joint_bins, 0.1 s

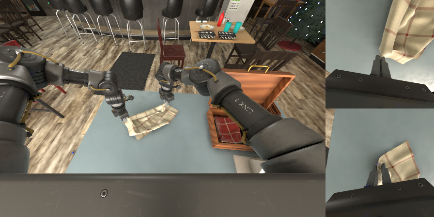R joints 85 -12 -127 42 -61 22 26, 615 -25 39, -1 0 -100, -81 -59 1, 12. L joints 93 29 -122 106 -63 -4 112, 471 242 60, -3 4 -100, -80 -59 0, 3. Torso joints 777. Base. Head 0 54. Camera 123 0 663, 58 0 -81, 0 -100 0

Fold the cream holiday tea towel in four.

128 128 128 128 128 128 128 20 128 128 128 128 128 128 128 10 128 128 128 128 128 128
